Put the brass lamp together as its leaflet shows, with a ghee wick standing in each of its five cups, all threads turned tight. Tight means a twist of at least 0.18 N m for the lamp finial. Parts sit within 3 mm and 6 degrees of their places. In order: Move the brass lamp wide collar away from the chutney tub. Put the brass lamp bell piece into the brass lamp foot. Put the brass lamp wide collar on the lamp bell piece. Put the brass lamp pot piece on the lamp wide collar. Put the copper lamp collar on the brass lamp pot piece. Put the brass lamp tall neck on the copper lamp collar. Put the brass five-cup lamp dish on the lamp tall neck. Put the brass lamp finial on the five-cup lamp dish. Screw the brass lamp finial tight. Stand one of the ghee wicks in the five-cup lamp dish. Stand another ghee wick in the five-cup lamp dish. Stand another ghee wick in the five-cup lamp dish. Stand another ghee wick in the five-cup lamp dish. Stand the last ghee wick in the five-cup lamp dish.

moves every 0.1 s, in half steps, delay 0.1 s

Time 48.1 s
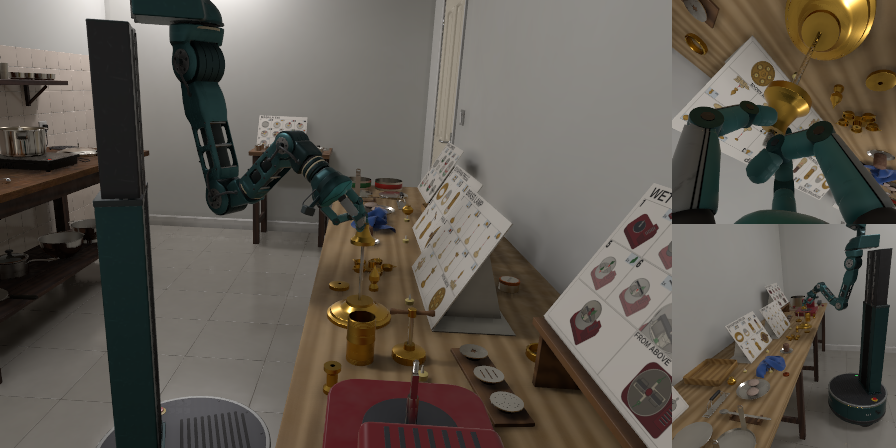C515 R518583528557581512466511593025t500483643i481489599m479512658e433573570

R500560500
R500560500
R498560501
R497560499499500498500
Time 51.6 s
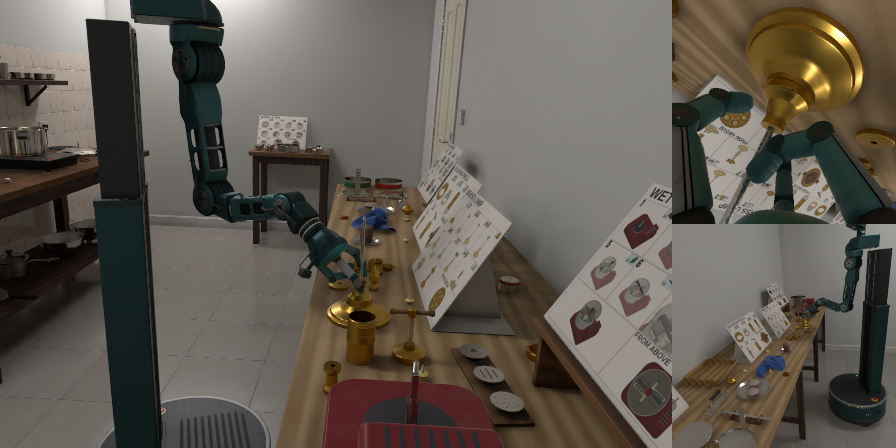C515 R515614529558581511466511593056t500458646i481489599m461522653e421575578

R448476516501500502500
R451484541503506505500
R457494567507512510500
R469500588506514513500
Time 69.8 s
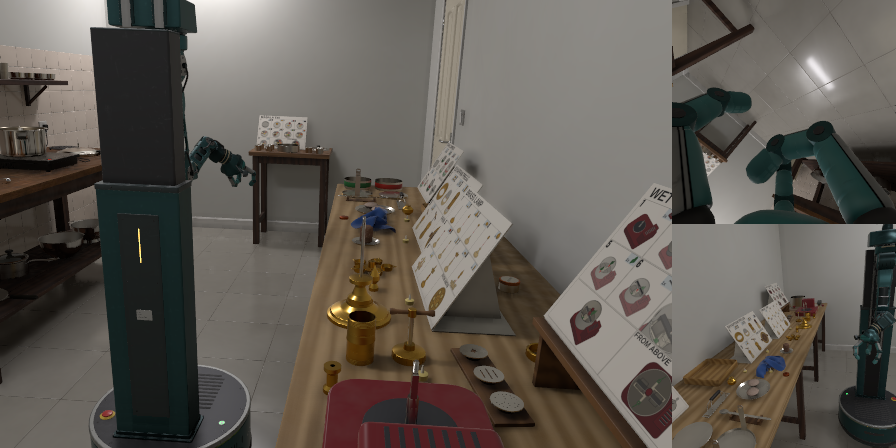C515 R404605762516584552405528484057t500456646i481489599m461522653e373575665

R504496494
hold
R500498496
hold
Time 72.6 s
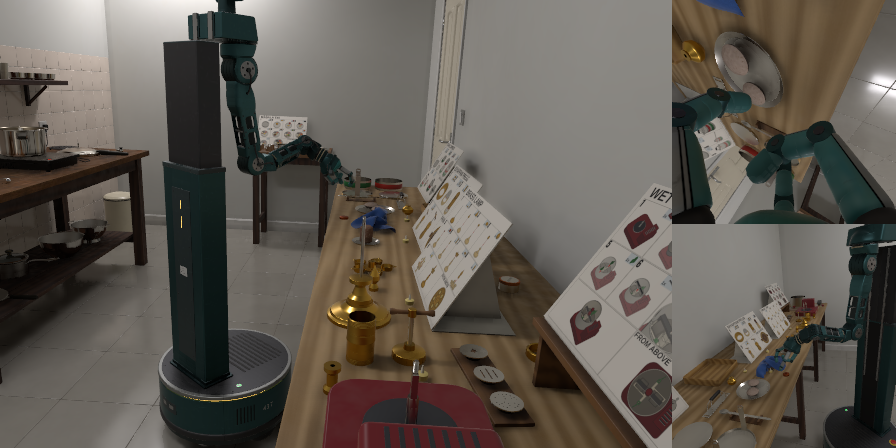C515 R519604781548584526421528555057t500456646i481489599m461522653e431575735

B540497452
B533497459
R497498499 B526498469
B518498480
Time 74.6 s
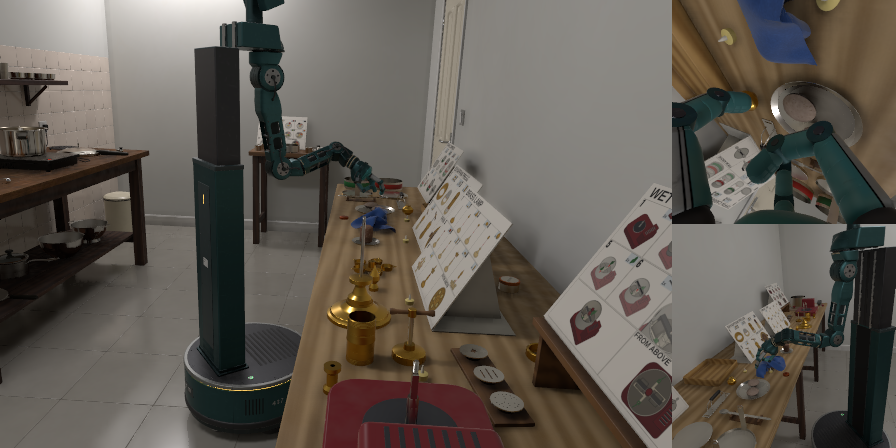C515 R546612773552584518432528568057t500456646i481489599m461522653e448582742

hold
hold
hold
R514496511500496504500
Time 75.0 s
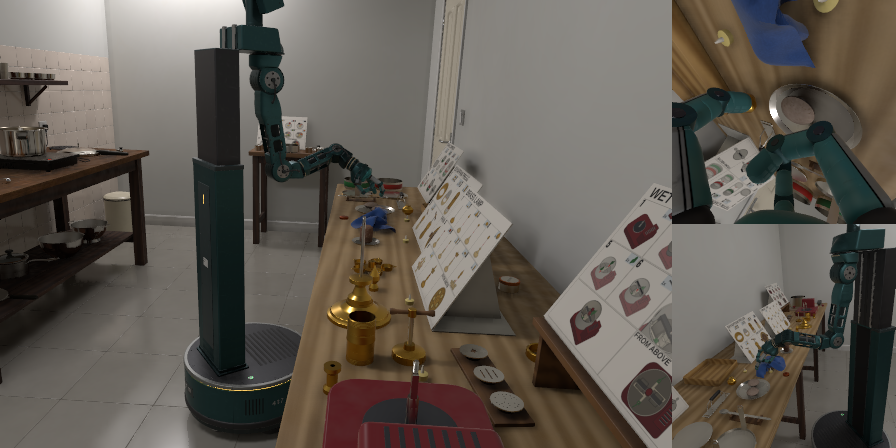C515 R546612773552584518432528568057t500456646i481489599m461522653e448582742

R530492521499490507500
R549490528501482511500
R563492530501476511500
R577496527503474507500
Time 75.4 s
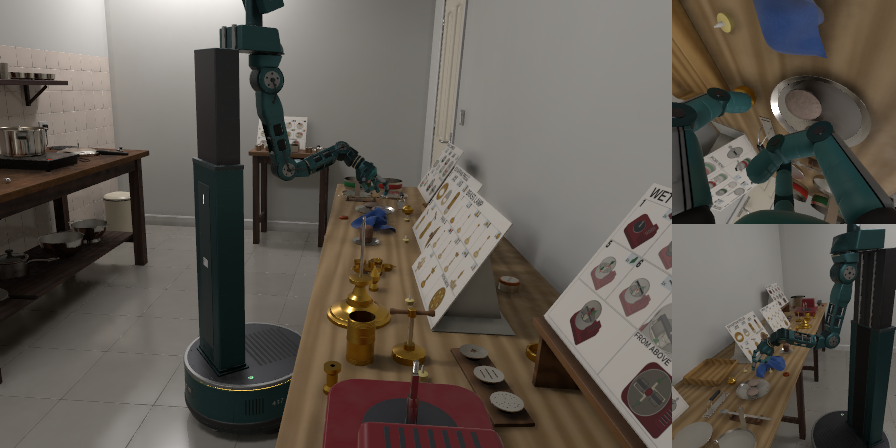C515 R553610778545587523424523561057t500456646i481489599m461522653e459580747

R585504521507474506500
R583504516510476502500
R574502511511478499500
R554502507508484498500
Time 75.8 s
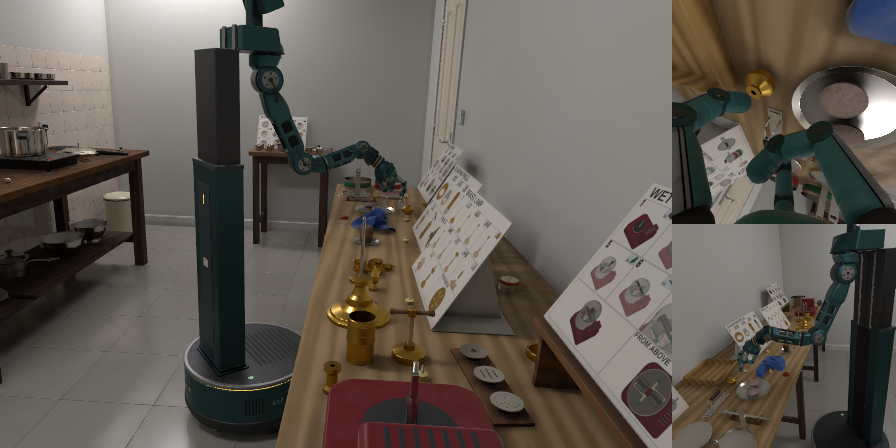C515 R571611783536587535413518546057t500456646i481489599m461522653e475573749

R536502505506488499500
R517502503504494500500
hold
hold
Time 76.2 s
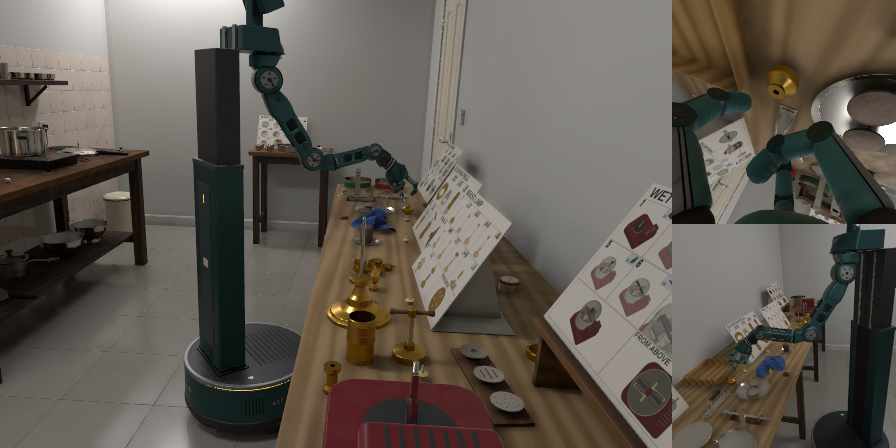C515 R578611784533585541410516540057t500456646i481489599m461522653e480571748

hold
hold
R500500500
hold
R499502503
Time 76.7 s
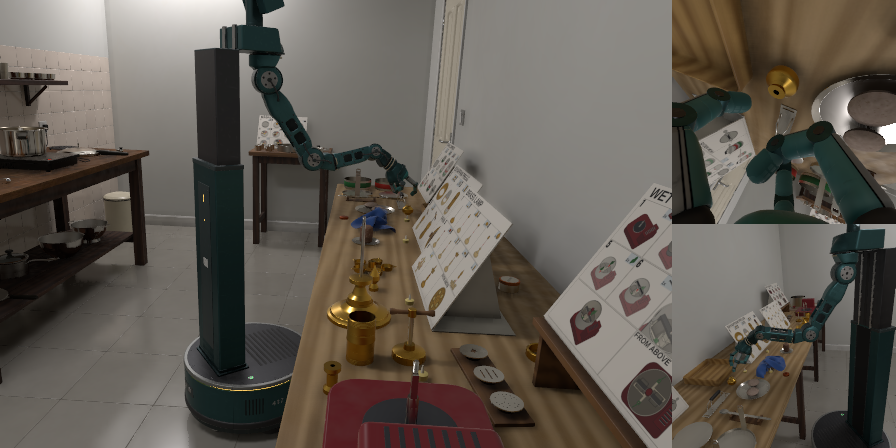C515 R578611784533585541410516540057t500456646i481489599m461522653e480571748

hold
hold
hold
R504520500
R508544503
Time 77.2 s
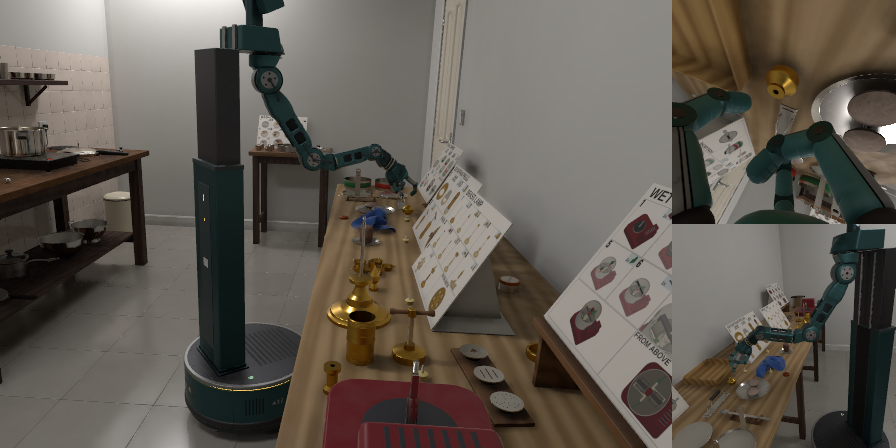C515 R578612784533585541410516540057t500456646i481489599m461522653e480571749

R512560507
R516566510
R513556509
R508540507
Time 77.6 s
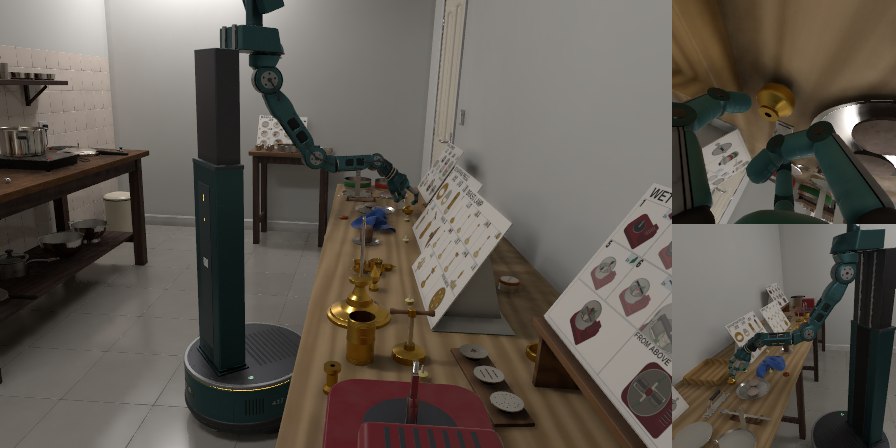C515 R580623785533585541410516540057t500456646i481489599m461522653e483569750

R506530504
R506524504
hold
R501504502
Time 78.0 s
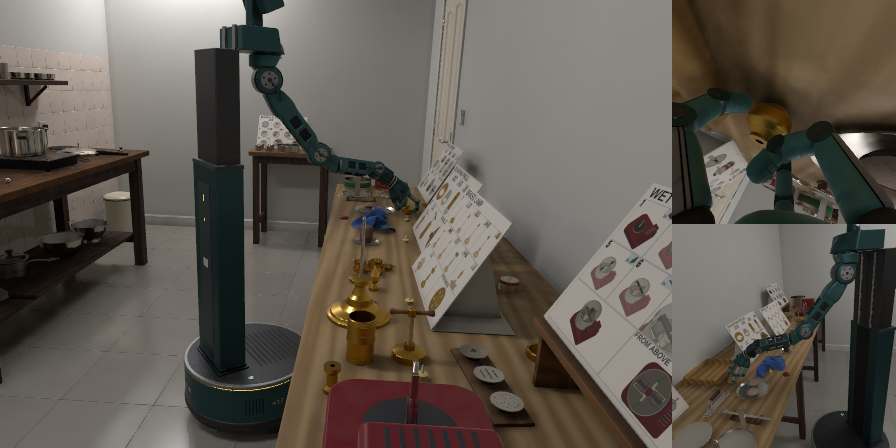C515 R582631787533585541410516540057t500456646i481489599m461522653e487566751

R500500500
hold
hold
hold
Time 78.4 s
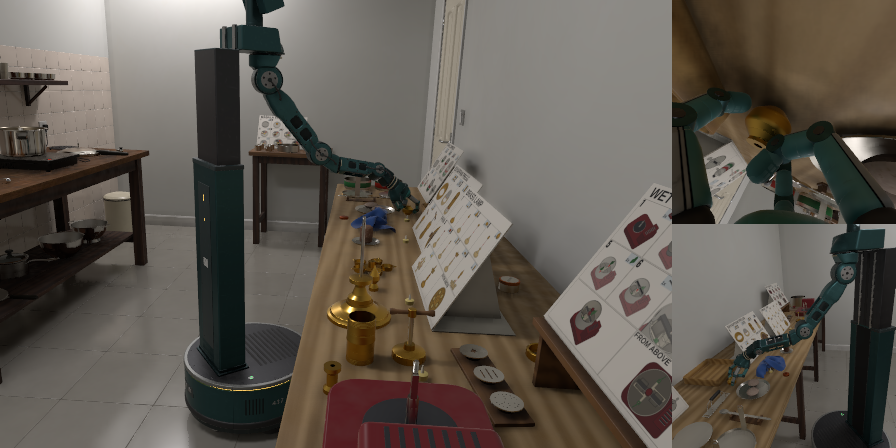C515 R582631787533585541410516540057t500456646i481489599m461522653e487566751

Rt500512499m510494501
hold
Rm510494500
Rt500507497m512493499
Rm513493498
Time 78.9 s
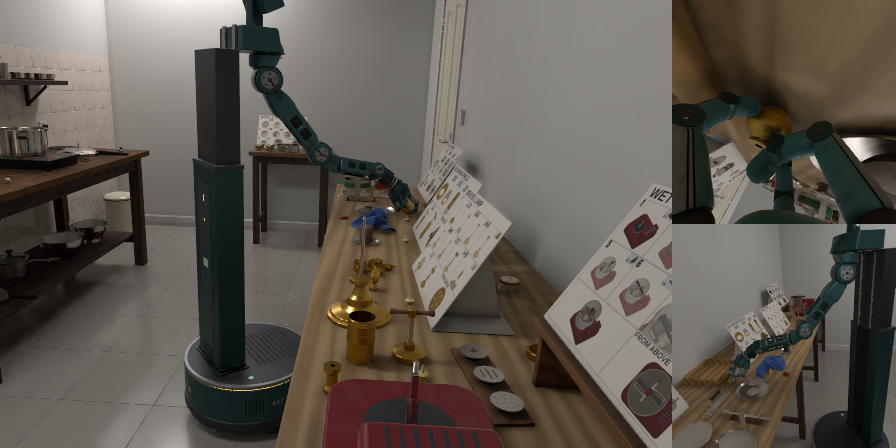C515 R582631787533585541410516540045t500466645i481489599m469518654e487566751

hold
Rt500506497
Rt500508497
Rt500509496
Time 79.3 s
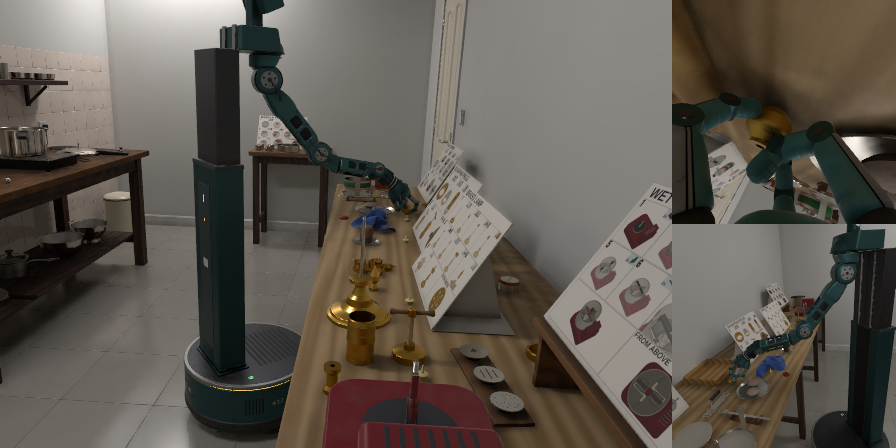C515 R582631787533585541410516540044t500467644i481489599m469518655e487566751

Rt500510496
hold
hold
R500480500
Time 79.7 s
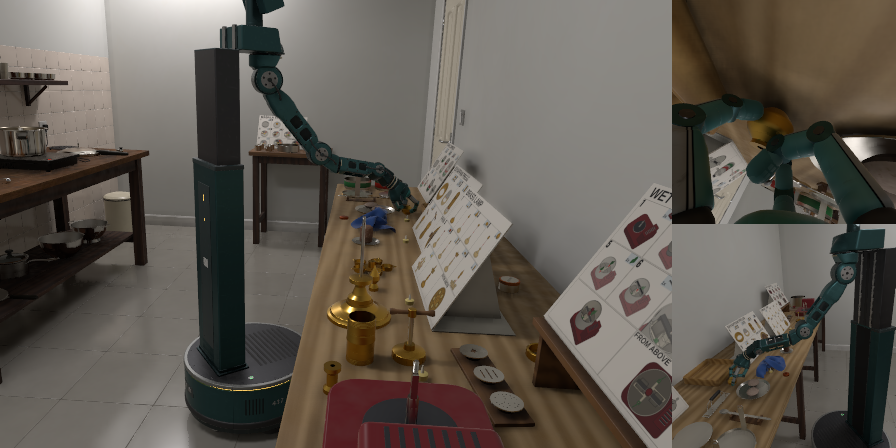C515 R582631787533585541410516540043t500469643i481489599m468519656e487566751

R500458500
R501440502
R498432501
R504426498497508499500
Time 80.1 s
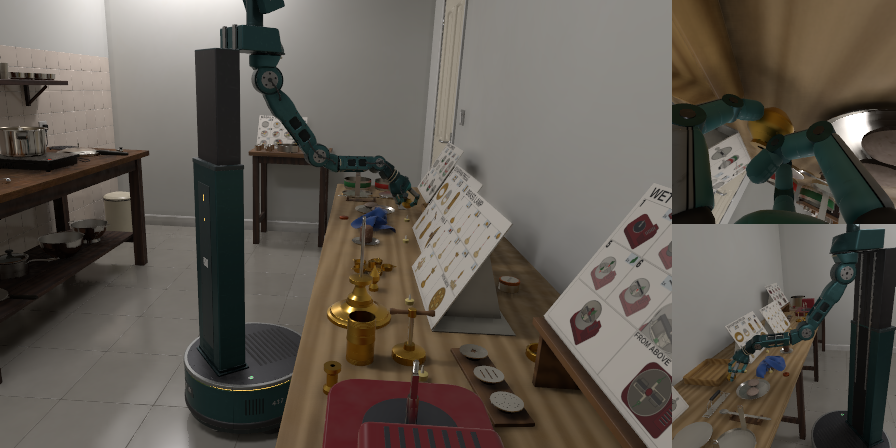C515 R582622787533585540410516540043t500470643i481489599m468519656e485567751

R507422497493518499500
R509412505493526494500
R509404509494530492500
R503408507493532490500
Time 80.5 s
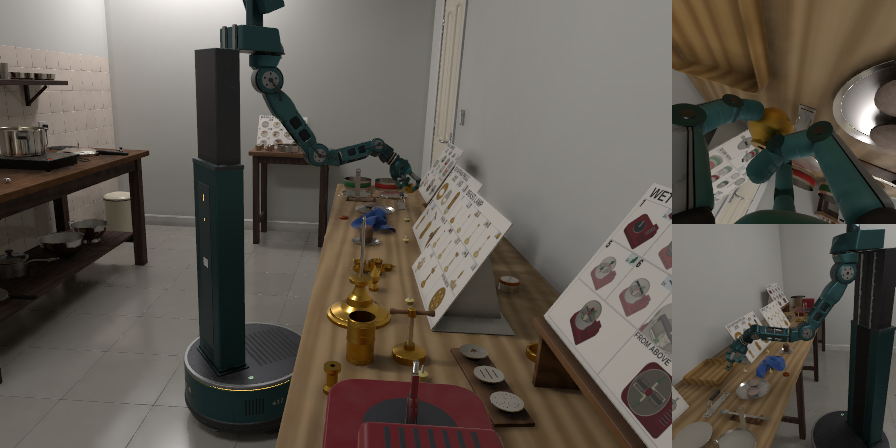C515 R584602787542586530419521555043t500470643i481489599m468519656e485566755

R498416501493530490500
R496436497497522493500
R497456495498516496500
R500478496
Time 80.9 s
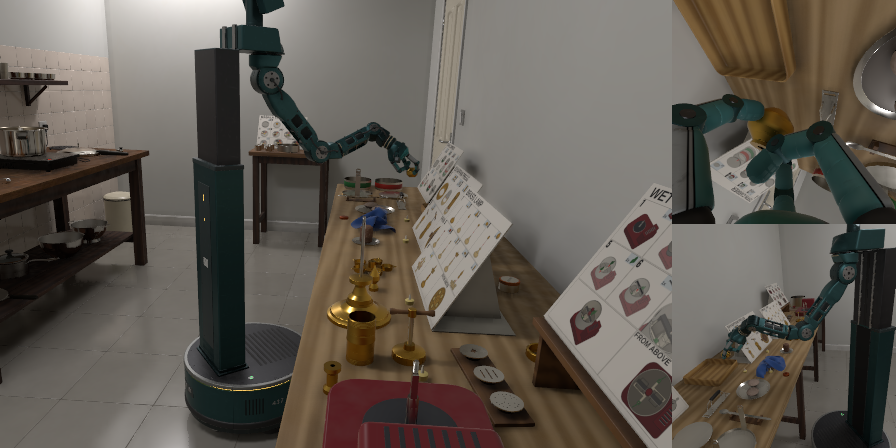C515 R583588786551584518431527567043t500470643i481489599m468519656e485564759

hold
hold
hold
B499500500
B495500500
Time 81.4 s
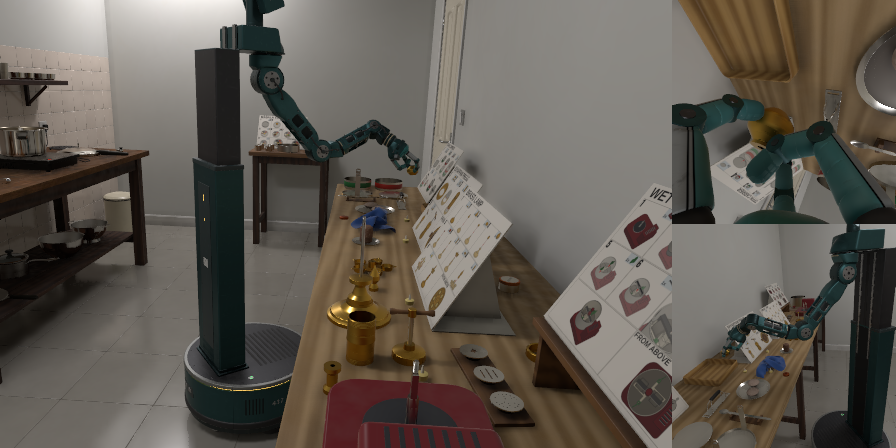C515 R584587786551584518432527568043t500470643i481489599m468519656e486564760

B488500500
B479500497
B469500493
B461501489
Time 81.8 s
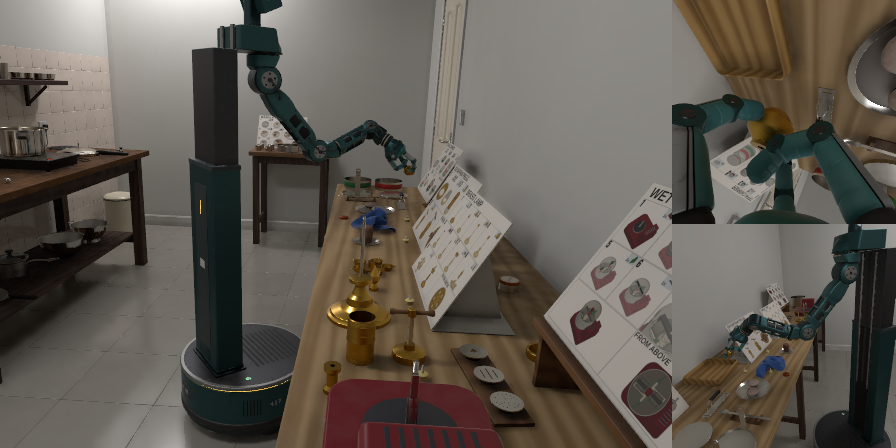C515 R578588786550584519430527566043t500470643i481489599m468519656e478564756

B454501488
B448502490
B443502491
B438502493
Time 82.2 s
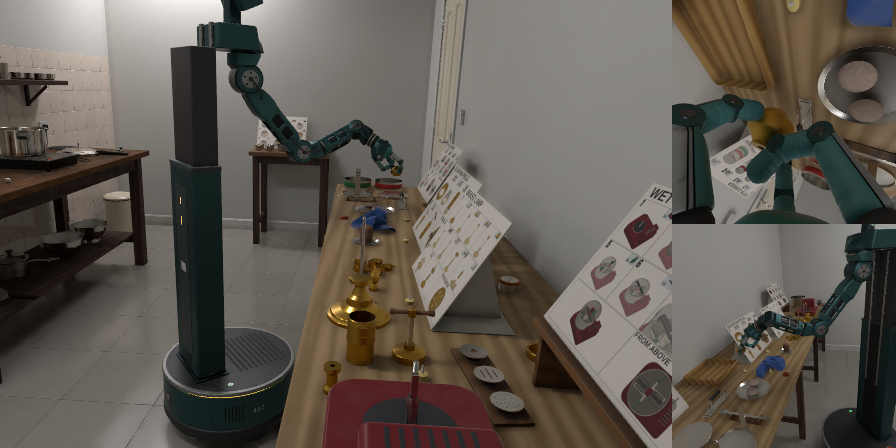C515 R561587772551584518431527567043t500470643i481489599m468519656e460564743

B434502495
B432502497
B431502498
B431502499
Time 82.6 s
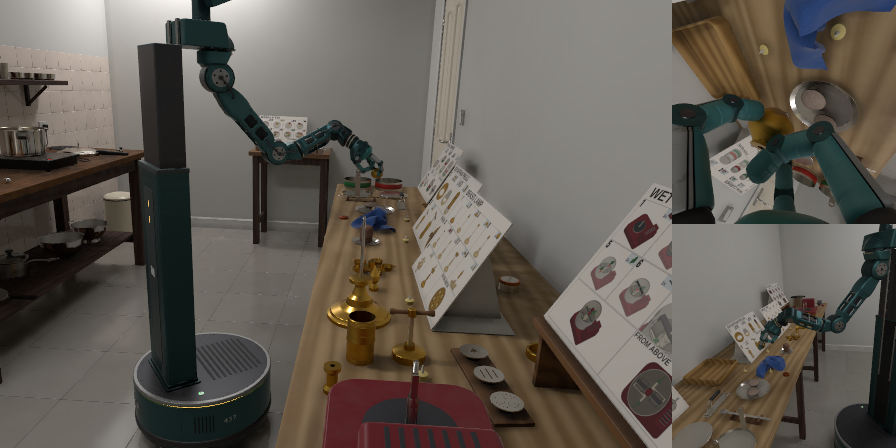C515 R537587754551584518431527567043t500470643i481489599m468519656e436564725

B432502500
B435502501
B438502503
B442502504
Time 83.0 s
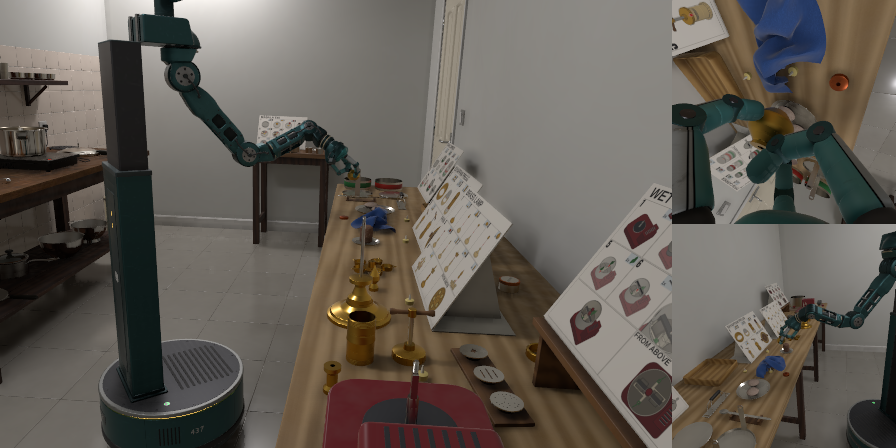C515 R513587736551584518432527568043t500470643i481489599m468519656e412564709

B448501504
B455501504
R501500502 B462501503
B470501502
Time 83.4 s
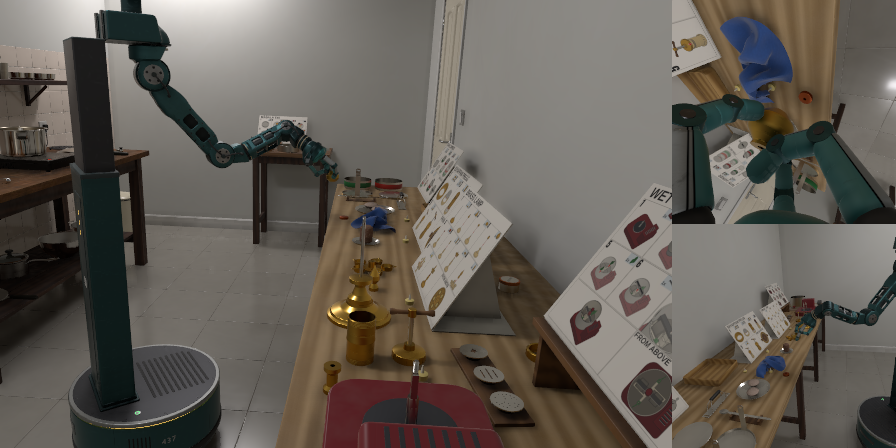C515 R494587724551584518432527568043t500470643i481489599m468519656e395564698

B479501503
B488501503
hold
hold
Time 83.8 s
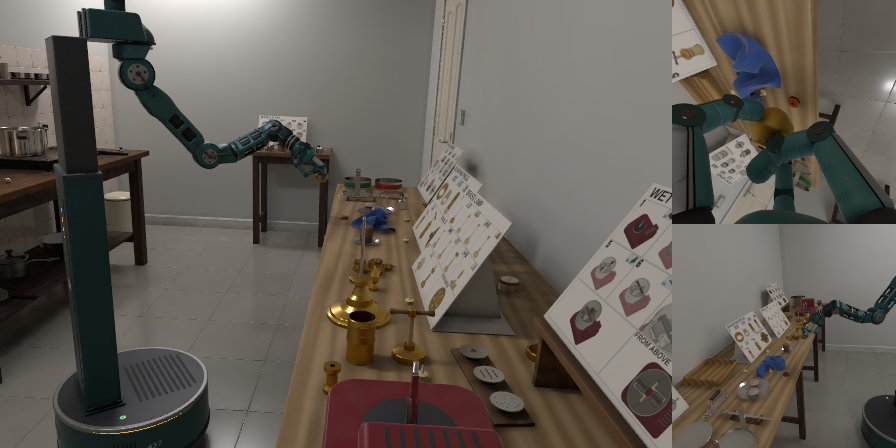C515 R487587721551584518431527567043t500470643i481489599m468519656e389564695

hold
hold
hold
hold
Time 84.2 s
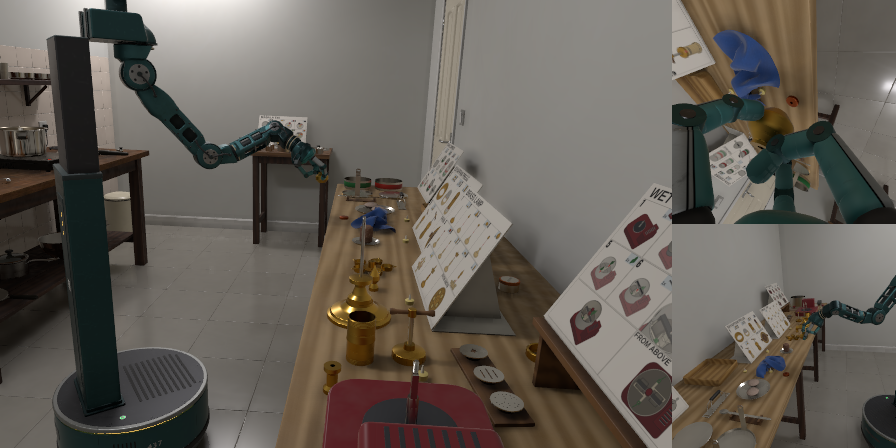C515 R488587722551584518431527567043t500470643i481489599m468519656e390564695

hold
hold
B500500500
B502500497
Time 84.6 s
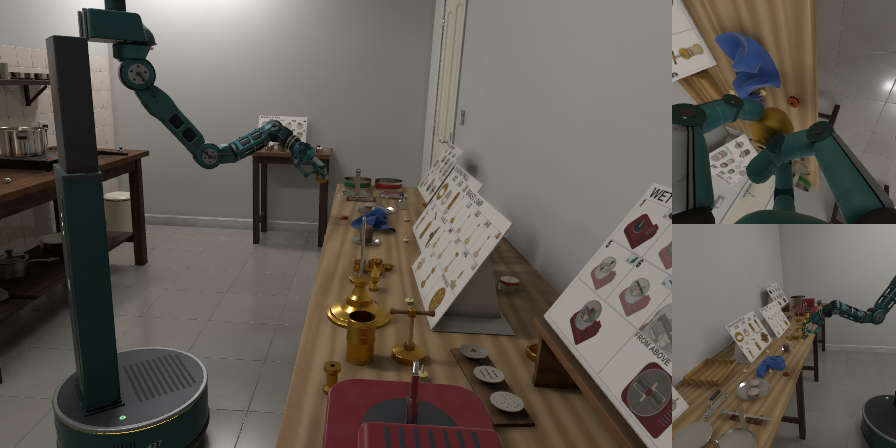C515 R488587721551584518431527567043t500470643i481489599m468519656e390564695

B507500490
B513500480
B518499468
R504502500 B524499457
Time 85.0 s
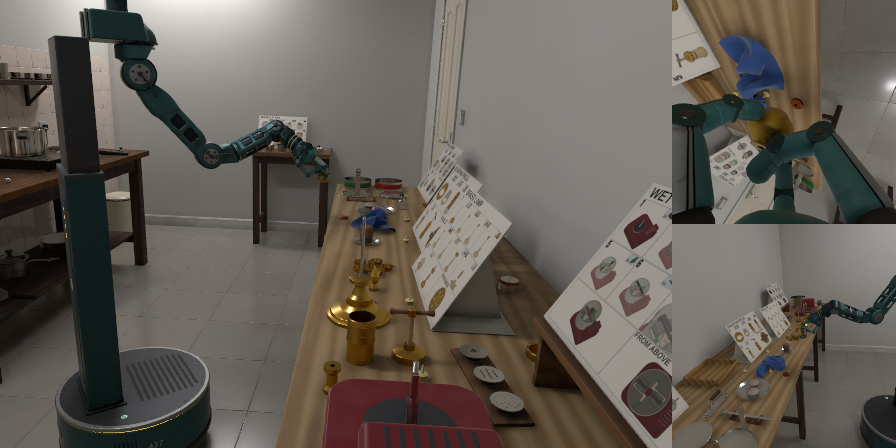C515 R492587718552584516434527570043t500470643i481489599m468519656e396564694

B530498450
R503500496 B535498442
B539497434
B542496428
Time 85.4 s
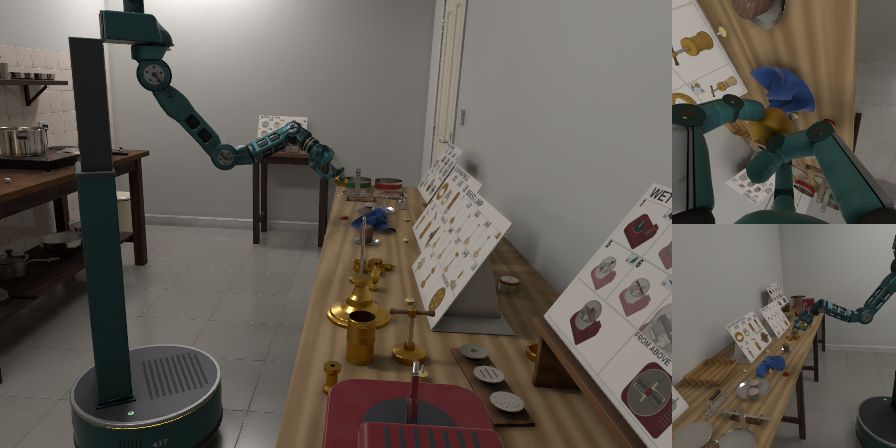C515 R511587700554584509444527578043t500470643i481489599m468519656e413564690

R501498497 B546496424
B549496423
B551495420
B552495418
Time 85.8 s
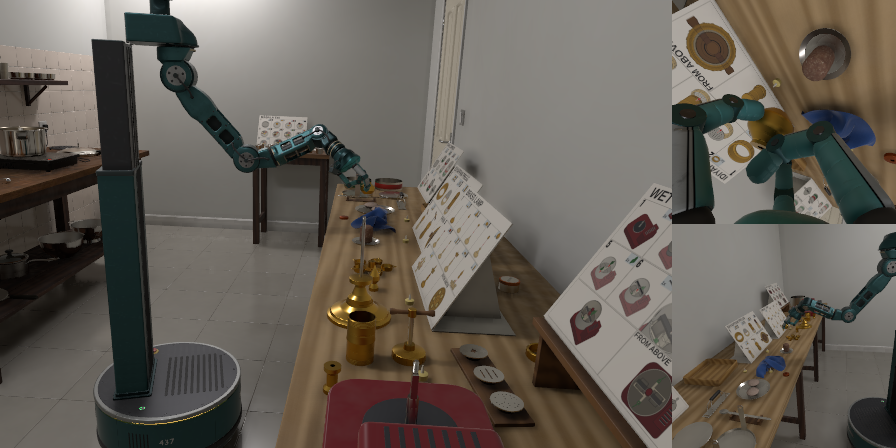C515 R533587666554584496464527589043t500470643i481489599m468519656e436564679

B553495419
B552495420
B551495421
B550495426
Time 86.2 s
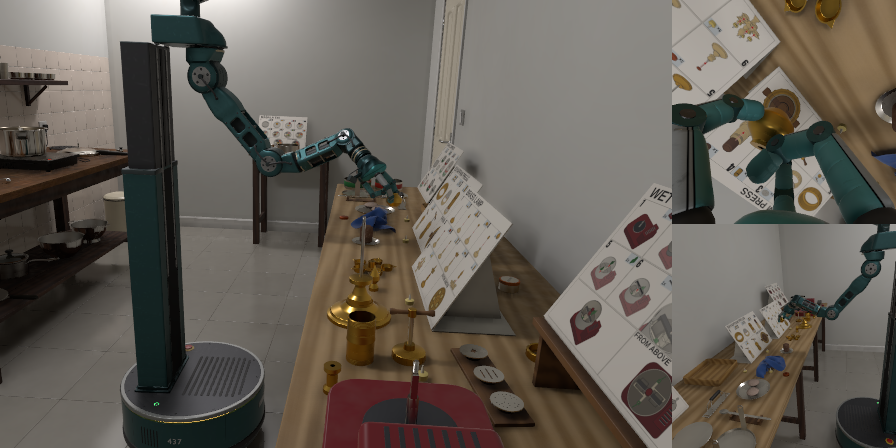C515 R549587624551584483487527595043t500470643i481489599m468519656e458564661

B548496430
B544496435
B540496440
R496496502 B537497446
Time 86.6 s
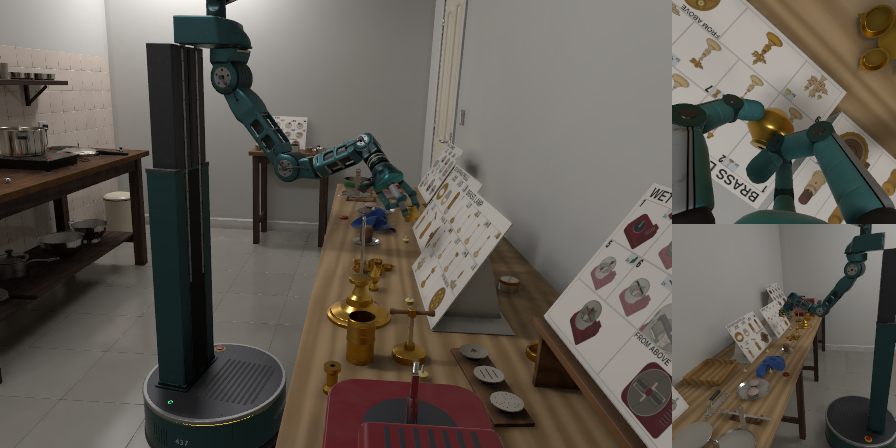C515 R554587585546584472508527596043t500470643i481489599m468519656e473564642

B532497455
B526498462
B521498470
R497496504 B516498478
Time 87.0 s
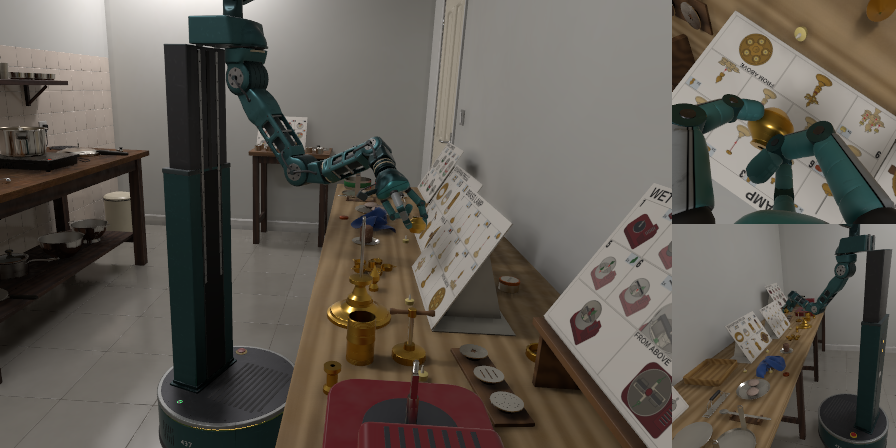C515 R553587560542584466522527594043t500470643i481489599m468519656e480564629

R497496504 B510498486
R500496504
hold
hold
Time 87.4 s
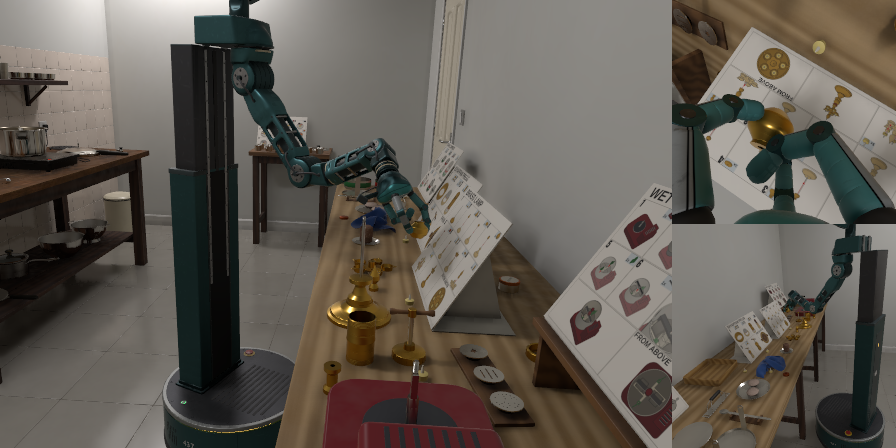C515 R554587555541584465524527593043t500470643i481489599m468519656e482564627

hold
hold
hold
hold
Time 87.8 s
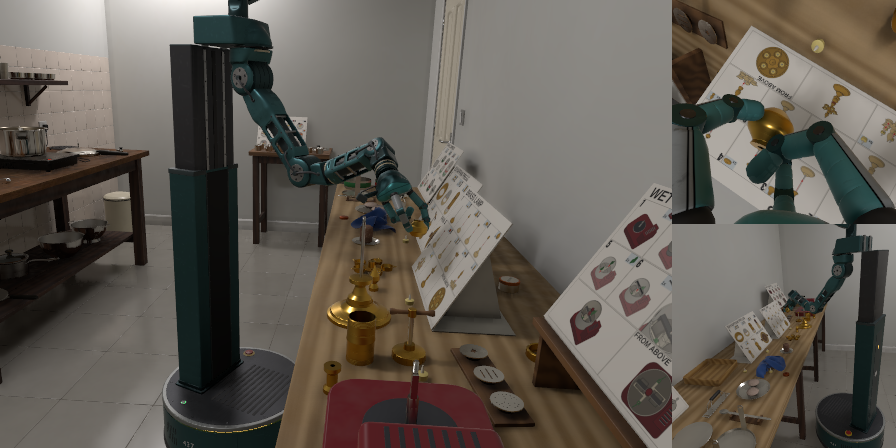C515 R553587555541584464525527593043t500470643i481489599m468519656e481564627

hold
hold
R487486495504504498500 B500500500
R473472486507510497500
